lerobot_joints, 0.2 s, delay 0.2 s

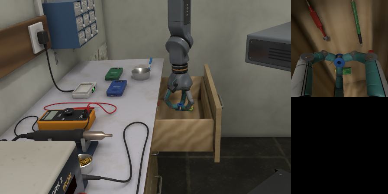R joints -23 74 105 8 1 17, 460 173 60, 0 0 -100, 100 -4 0, 19, tips 0 -19 132, 15 8 131, -15 9 132. Torso joints 541. Camera -267 898 552, 73 -56 -39, -63 -77 -7
{"j1.pos": -23.2, "j2.pos": 74.0, "j3.pos": 104.5, "j4.pos": 7.6, "j5.pos": 1.2, "j6.pos": 17.0, "grip.pos": 14, "thumb_x.pos": 0.0, "thumb_y.pos": -18.6, "thumb_z.pos": 131.6, "index_x.pos": 14.6, "index_y.pos": 8.4, "index_z.pos": 131.5, "middle_x.pos": -15.1, "middle_y.pos": 8.5, "middle_z.pos": 131.7, "t1.pos": 540.9}

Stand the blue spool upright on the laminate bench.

{"j1.pos": -25.0, "j2.pos": 58.7, "j3.pos": 114.8, "j4.pos": 1.0, "j5.pos": 8.2, "j6.pos": 22.0, "grip.pos": 3, "thumb_x.pos": 0.0, "thumb_y.pos": -14.4, "thumb_z.pos": 129.4, "index_x.pos": 10.6, "index_y.pos": 4.4, "index_z.pos": 129.5, "middle_x.pos": -10.1, "middle_y.pos": 3.5, "middle_z.pos": 128.7, "t1.pos": 540.9}
